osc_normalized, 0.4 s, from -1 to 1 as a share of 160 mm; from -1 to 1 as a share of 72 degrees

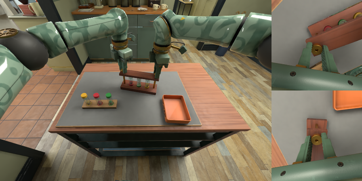R 611 -66 915, 0 0 -100, -99 -15 0, 22. L 635 107 915, 0 0 -100, -71 -70 0, 23. Camera 207 6 1234, 67 5 -74, 8 -100 0

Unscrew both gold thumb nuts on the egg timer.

[-0.002, 0.001, 0.002, 0.000, -0.001, 0.660, 0.71, -0.004, 0.001, -0.006, -0.003, 0.001, 0.661, 0.71]
